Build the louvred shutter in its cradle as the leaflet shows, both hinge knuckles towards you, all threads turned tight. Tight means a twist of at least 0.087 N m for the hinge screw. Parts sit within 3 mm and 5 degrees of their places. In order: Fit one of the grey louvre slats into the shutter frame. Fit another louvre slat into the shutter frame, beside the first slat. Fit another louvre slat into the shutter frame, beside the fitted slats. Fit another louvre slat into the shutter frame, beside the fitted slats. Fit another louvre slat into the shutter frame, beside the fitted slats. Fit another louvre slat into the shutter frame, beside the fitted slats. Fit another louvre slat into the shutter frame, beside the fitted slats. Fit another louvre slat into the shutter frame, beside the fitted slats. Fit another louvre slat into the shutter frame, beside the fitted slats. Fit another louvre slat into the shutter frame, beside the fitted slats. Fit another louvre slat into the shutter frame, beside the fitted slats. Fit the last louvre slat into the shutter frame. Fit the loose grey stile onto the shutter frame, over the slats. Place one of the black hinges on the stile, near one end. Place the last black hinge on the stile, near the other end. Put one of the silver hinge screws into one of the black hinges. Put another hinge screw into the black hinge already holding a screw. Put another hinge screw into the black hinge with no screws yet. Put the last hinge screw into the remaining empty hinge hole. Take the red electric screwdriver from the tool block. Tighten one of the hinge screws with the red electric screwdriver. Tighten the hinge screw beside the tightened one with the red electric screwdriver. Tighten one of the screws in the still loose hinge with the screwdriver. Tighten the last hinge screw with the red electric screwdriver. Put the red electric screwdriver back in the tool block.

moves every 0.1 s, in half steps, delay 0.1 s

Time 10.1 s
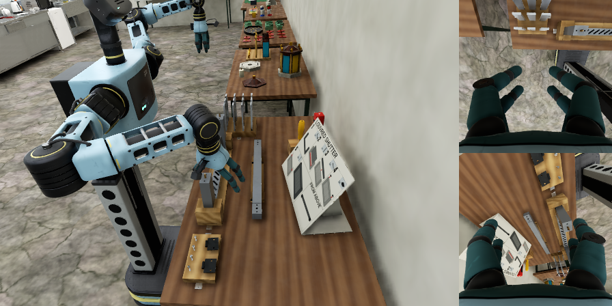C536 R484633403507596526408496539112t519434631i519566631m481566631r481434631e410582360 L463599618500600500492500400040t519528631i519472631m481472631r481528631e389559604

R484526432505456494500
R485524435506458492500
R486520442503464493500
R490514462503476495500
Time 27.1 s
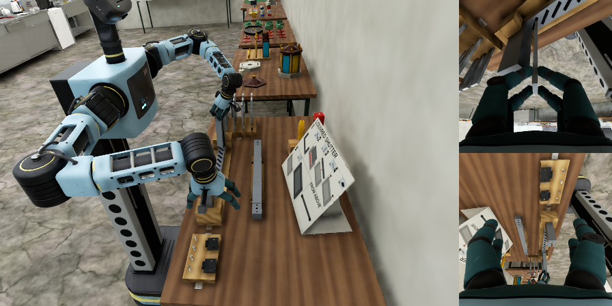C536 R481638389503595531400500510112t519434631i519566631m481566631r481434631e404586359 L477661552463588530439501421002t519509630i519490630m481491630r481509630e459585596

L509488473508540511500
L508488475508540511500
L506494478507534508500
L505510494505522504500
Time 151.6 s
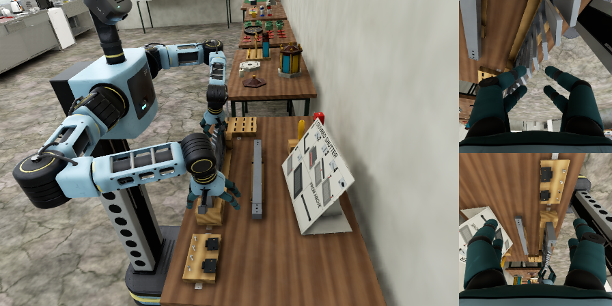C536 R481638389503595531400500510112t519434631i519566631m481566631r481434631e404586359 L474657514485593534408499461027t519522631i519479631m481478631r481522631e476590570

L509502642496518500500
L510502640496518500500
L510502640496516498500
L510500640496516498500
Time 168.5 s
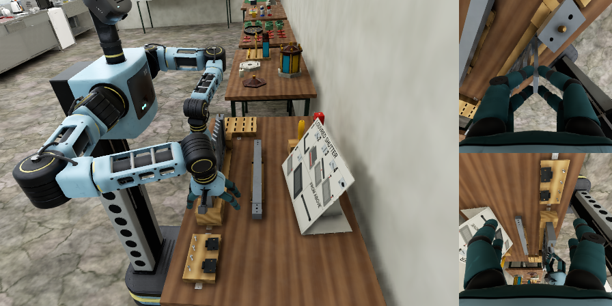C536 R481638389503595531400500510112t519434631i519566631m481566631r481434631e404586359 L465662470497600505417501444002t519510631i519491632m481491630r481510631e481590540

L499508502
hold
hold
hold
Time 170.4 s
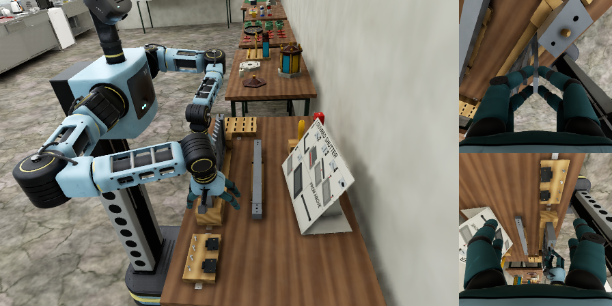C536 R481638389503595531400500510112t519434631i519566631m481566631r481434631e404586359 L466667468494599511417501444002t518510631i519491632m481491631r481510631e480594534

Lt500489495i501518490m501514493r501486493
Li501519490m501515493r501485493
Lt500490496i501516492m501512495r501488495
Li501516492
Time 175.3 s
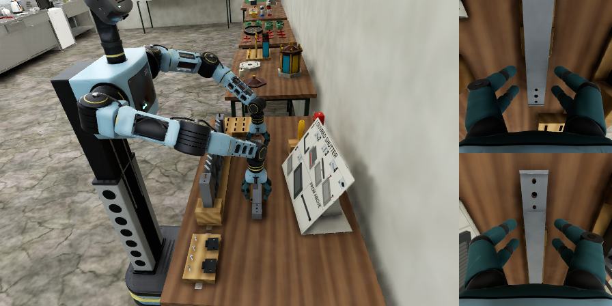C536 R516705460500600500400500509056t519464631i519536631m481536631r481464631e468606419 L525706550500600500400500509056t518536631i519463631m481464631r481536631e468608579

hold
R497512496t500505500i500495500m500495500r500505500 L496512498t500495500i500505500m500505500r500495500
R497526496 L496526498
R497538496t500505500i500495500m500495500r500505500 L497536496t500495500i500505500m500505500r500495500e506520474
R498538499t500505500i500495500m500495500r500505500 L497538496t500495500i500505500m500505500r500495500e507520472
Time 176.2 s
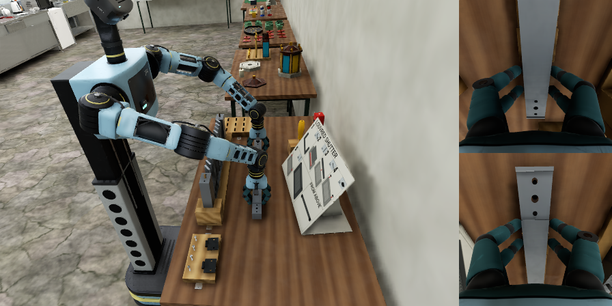C536 R516713460500600500400500509039t519473631i519528631m481528631r481472631e466612423 L525713549500600500400500509039t518527632i519471631m481472631r481528631e469612575

Rt500499500i500495500m500495500r500505500 Li500505500m500499500r500494500
R496496498t500501500i500499500m500499500r500501500 L496494498t500495499i500505499m500505499r500494498
R498470499t500509498i500487497m500487497r500512497 L498470499t500486497i500518495m500518495r500481494
R498440499t500518494i500476491m500476491r500525491 L498440499t500479493i500529488m500530488r500470487
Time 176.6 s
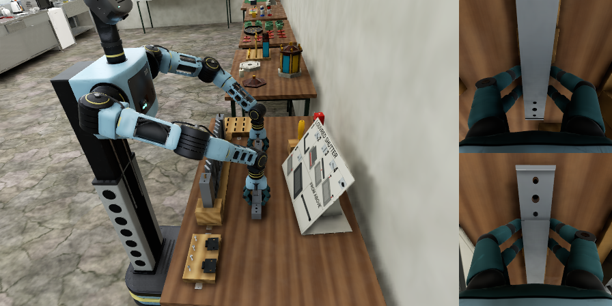C536 R516713460500600500400500509036t519474631i519526631m481526631r481474631e466612423 L525714549500600500400500509035t518526631i519474631m481473631r481525632e469612575

R494404499t500522492i500467486m500468486r500533486e518424458 L493404501t500479492i500533485m500533486r500468485
R483382498t500521492 L482382500
R471370501r500531486 L471370501
R459370502 L457370502e471432561
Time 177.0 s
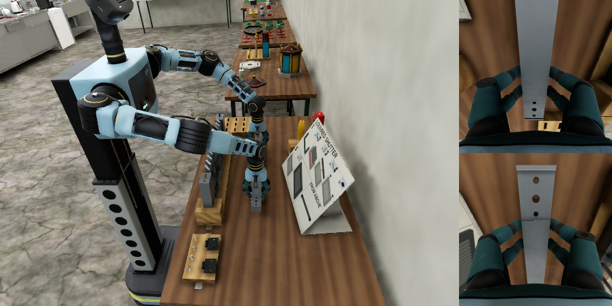C536 R515700460501600500400501509032t519477630i519525631m481524631r481476631e468602416 L524701549500600500400500509031t518523630i519475631m481475631r481523631e468604582

R445376503 L445376503
R432384503 L432384503
R420392506 L420392504
R410398508 L411398506
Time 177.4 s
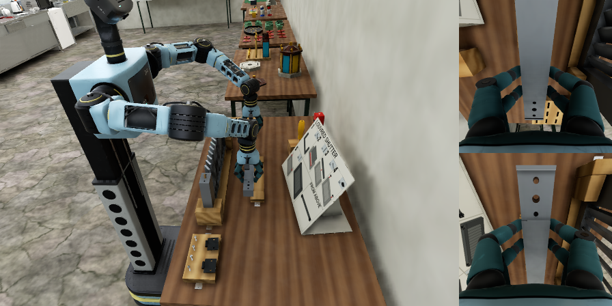C536 R507679460501600500400501509032t519477630i519525631m481524631r481476631e468585407 L516680550501600500400501509031t518523630i519475631m481475631r481523631e461593594

R405402508 L405404508
R405406508 L403408507
R417420507 L417420507
R434438504 L434436504
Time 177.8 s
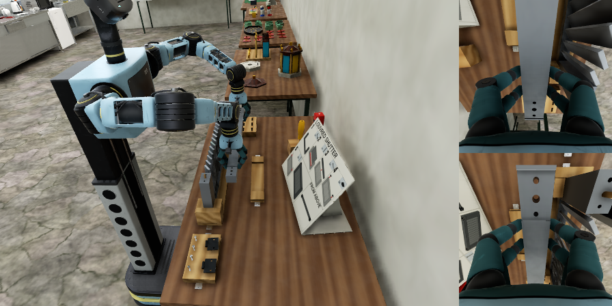C536 R492662462501600500400501509032t519477630i519525631m481524631r481476631e464574399 L501663551501600500400501509031t518523630i519475631m481475631r481523631e448588604

R459462502 L460462501501500503500
L480482499
hold
hold
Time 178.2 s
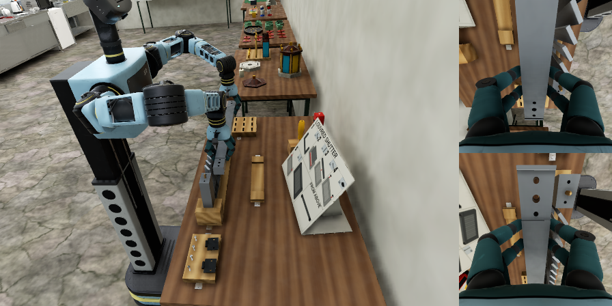C536 R484654463501600500400501509032t519477630i519525631m481524631r481476631e461569396 L493655552501600500400501509031t518523630i519475631m481475631r481523631e442586608

hold
hold
hold
R496498498
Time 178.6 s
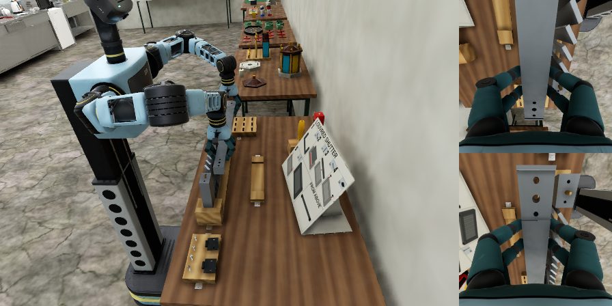C536 R484654463500600500400500509032t519477630i519525631m481524631r481476631e461569396 L493655552500600500400500509031t518523630i519475631m481475631r481523631e441586608

R496498498 L496498498
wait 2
R476496499e497490501 L474496499
R453498502e495486497 L449496500
R428498503501498498500 L421498502501498498500
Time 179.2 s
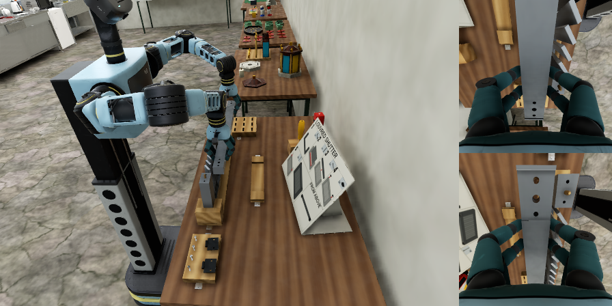C536 R483654463500600500400500509032t519477630i519525631m481524631r481476631e461569396 L492655552500600500400500509031t518523630i519475631m481475631r481523631e441586608

R416504504 L412502504
R429516504 L425516504
R453528502 L450528503
R478534500500500500500 L478534500
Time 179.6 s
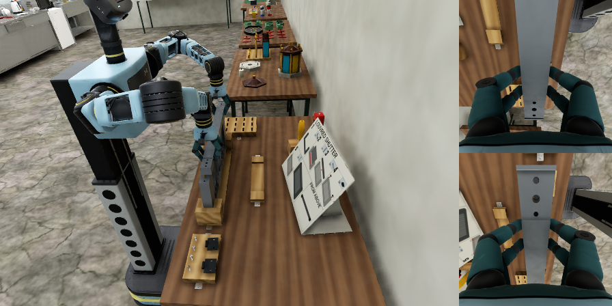C536 R470656464501600500400501508032t519477630i519525631m481524631r481477631e460567396 L478656553502600501400501508031t518523630i519475631m481475631r481523631e430588612

R494530499 L492530498
R498524499 L496524498
R496520498 L496518498
R496518498 L496516498
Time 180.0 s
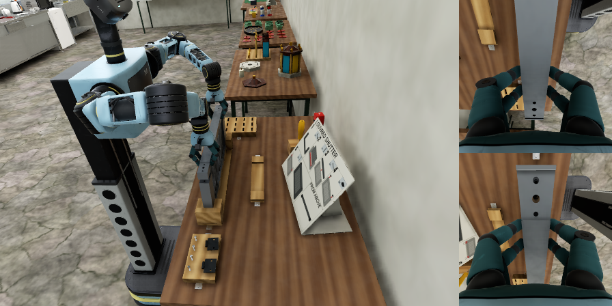C536 R469661464501600500400501508032t519477630i519525631m481524631r481477631e461569397 L476661553501600501400501508031t518523630i519475631m481475631r481523631e430588612

R496518498 L496518498
R498518499 L496520498
R498518499 L498518499
R496512498 L496512498
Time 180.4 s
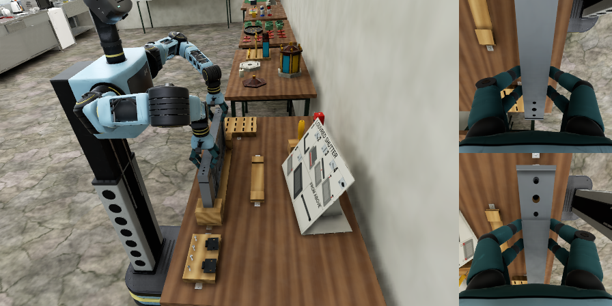C536 R468665464501600500400501508032t519477630i519525631m481524631r481477631e463572398 L476665553501600501400501508031t518523630i519475631m481475631r481523631e431589611

R496506498
hold
hold
Rt500515495i500475491m500476491r500524491 L499504497500500500500t500485495i500525491m500525491r500477491
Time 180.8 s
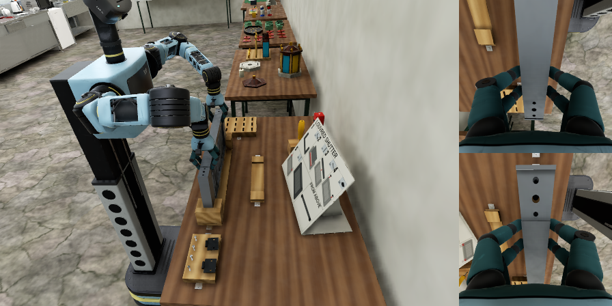C536 R468665464501600500400501508031t519477630i519525631m481524631r481476631e463572398 L476666553501600501400501508031t518523630i519475631m481475631r481522631e431589611

R498502499t500505499i500491498m500491498r500508498 L498502499t500495499i500509498m500509498r500492498
R496500498t500499500i500501500m500501500r500499500 L498500499t500501500i500499500m500499500r500501500
R498494499t500497500i500503500m500503500r500497500 L496494498t500503500i500497500m500497500r500503500
R497466496503500499500t500496500i500505500m500505500r500496500 L496470498t500505500i500495500m500495500r500505500
R497436492506500501500t500486500i500514500m500514500r500486500e474466467 L498440499t500512501i500489500m500489500r500514500
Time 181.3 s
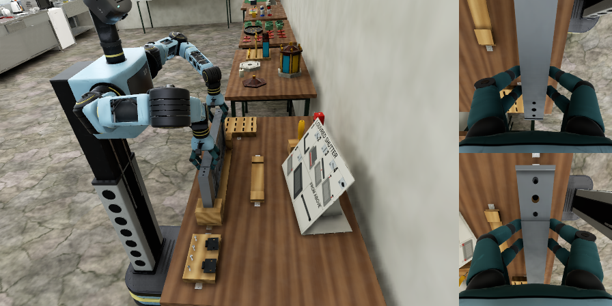C536 R468665464501600500400501508037t519474631i519527631m481527631r481473631e462571397 L476665553501600500400501508037t518526630i519472631m481472631r481525631e431589612

R499418466509500500500t500488500i500512500m500512500r500488500e450462434 L501408512i500491500m500491500r500511500
R499422433511500501500t500492500i500508500m500508500e426470409 L508396528i500494500m500495500
R505448398511500501500r500497500 L520410561t500502500i500498500
R508478373513500502500 L529434587
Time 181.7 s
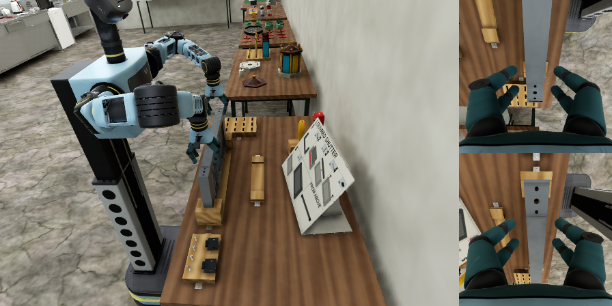C536 R469654460501600504400501508060t519462631i519538631m481538631r481463631e455566389 L477653555501600500400501508056t518536631i519464631m481464631r481535631e426587613

R510500360513502502500e366560378 L538460609
R507510357513502502500e353580391 L540474619
R505514356511502501500e350584415 L540480624
R504520358511500501500e361574442 L539484623e480506499
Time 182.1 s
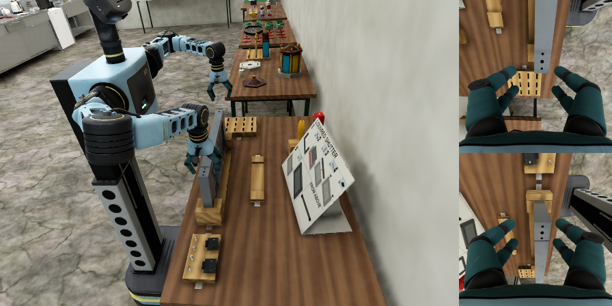C536 R471651438501599513400500509060t519462631i519538631m481538631r481462631e433574368 L483644572501600500400501508056t518536631i519464631m481464631r481536631e418587614

R505530360511500501500e380562464 L535486612e494504499
R506544363510500503500 L530488594e499506497
R506560368508500502500 L520492561
R505574374509502500500
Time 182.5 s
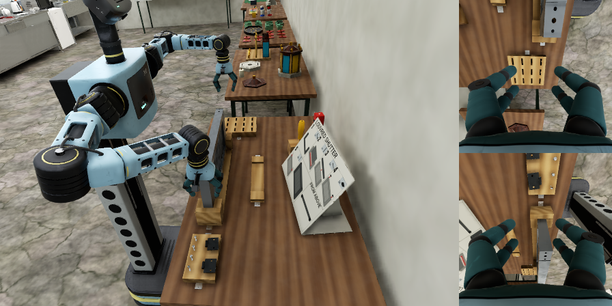C536 R472656412500598522400498509060t519462631i519538631m481538631r481462631e408586359 L490641592501600499400501508056t518536631i519463631m481464631r481536631e416588614

R504590386509502500500 L502498510
R502602394511502501500
R501610405511500501500
R502614412511500501500
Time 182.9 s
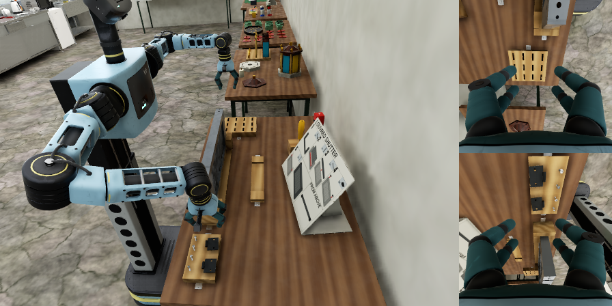C536 R473671393499596529400497509060t519462631i519538631m481538631r481462631e406589359 L490641595501600500400501508056t518536631i519463631m481464631r481536631e416588614

R503606424509500500500e545516508
R502590436505502498500
R500558458
hold
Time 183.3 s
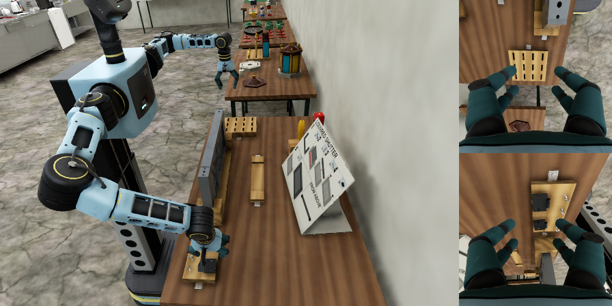C536 R474689381499594534401496509060t519462631i519538631m481538631r481462631e413591360 L491641595501600501400501508056t518536631i519463631m481464631r481536631e416588614

hold
R496502498500500500500
hold
hold
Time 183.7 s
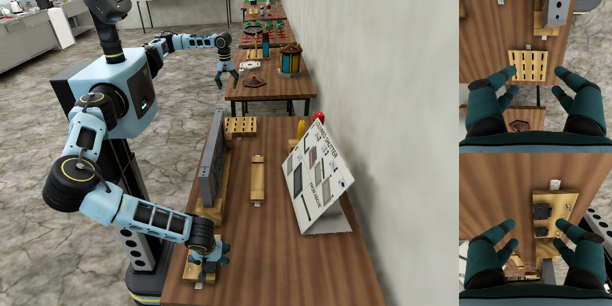C536 R474691379500594534401496510060t519462631i519538631m481538631r481462631e414592360 L490641595501600501400501508056t518536631i519463631m481464631r481536631e416588614

L498500499
hold
R497498501
L497500501
L499500502
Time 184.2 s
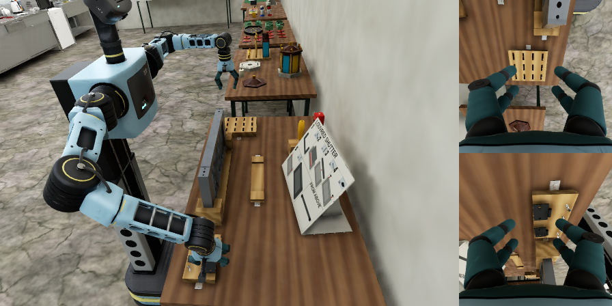C536 R474691379500594534401496509060t519462631i519538631m481538631r481462631e414592360 L490641595501600501400501508056t518536631i519463631m481464631r481536631e416588614

hold
hold
hold
B500501500
B498508500
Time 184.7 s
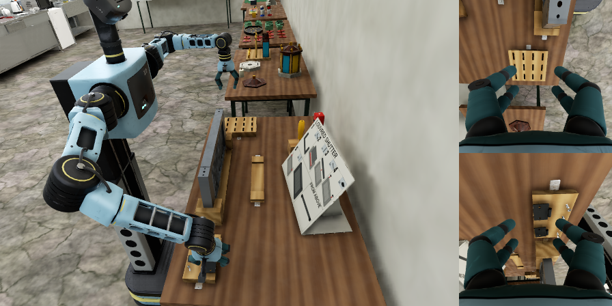C536 R474691379500594534401496509060t519462631i519538631m481538631r481462631e414592360 L491641595501600501400501508056t518536631i519463631m481464631r481536631e416588614

B495522499
B492537499
B490548499
B489553499
